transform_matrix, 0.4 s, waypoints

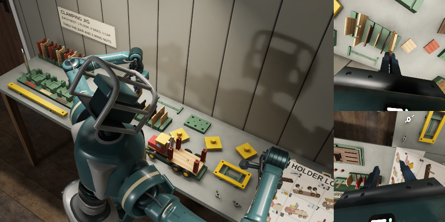R 389 -401 1043, 1 0 -100, 69 72 1, 56. L 354 395 967, 0 0 -100, -61 79 -1, 4. Base. Camera -234 -693 1983, 43 59 -68, 83 -55 4
right matrix: -0.721 0.693 0.009 0.389 0.693 0.721 0.003 -0.401 -0.004 0.009 -1.000 1.043; gripper: 0.056
left matrix: -0.790 -0.613 0.005 0.354 -0.613 0.790 -0.005 0.395 -0.001 -0.007 -1.000 0.967; gripper: 0.004
base: 0.000 0.000 0.000

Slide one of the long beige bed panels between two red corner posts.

right matrix: -0.721 0.693 0.009 0.388 0.693 0.721 0.004 -0.400 -0.004 0.009 -1.000 1.043
left matrix: -0.567 -0.824 -0.001 0.363 -0.824 0.567 -0.003 0.316 0.003 0.000 -1.000 1.017; gripper: 0.000
